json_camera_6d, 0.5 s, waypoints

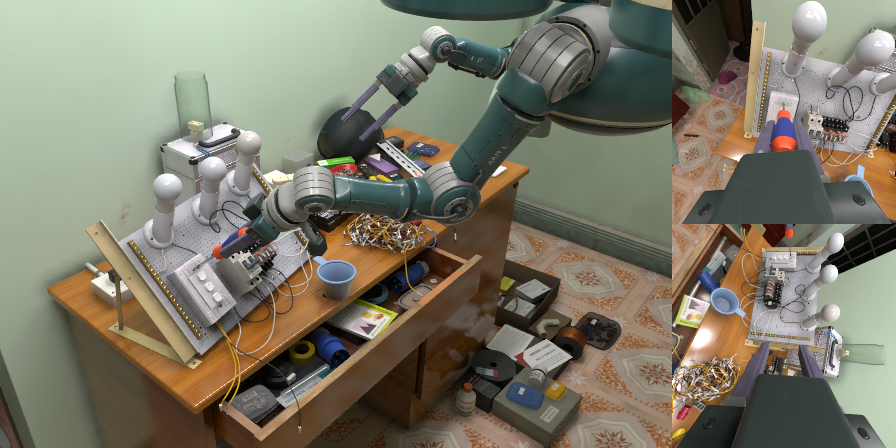R 41 -200 1272, -71 67 23, -69 -72 -2, 42. L -178 35 1062, -64 37 67, 33 -66 68, 25. Camera 909, 0 -86 -51
{"right": {"position": [0.041, -0.200, 1.272], "rotation": [-0.152, 0.171, -0.974, -0.691, -0.722, -0.019], "gripper": 0.042}, "left": {"position": [-0.178, 0.035, 1.062], "rotation": [-0.696, -0.652, -0.301, 0.326, -0.661, 0.676], "gripper": 0.025}}

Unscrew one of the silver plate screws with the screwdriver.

{"right": {"position": [0.040, -0.201, 1.273], "rotation": [-0.152, 0.172, -0.973, -0.691, -0.722, -0.020], "gripper": 0.042}, "left": {"position": [-0.174, 0.033, 1.059], "rotation": [-0.653, -0.727, -0.212, 0.408, -0.573, 0.711], "gripper": 0.000}}
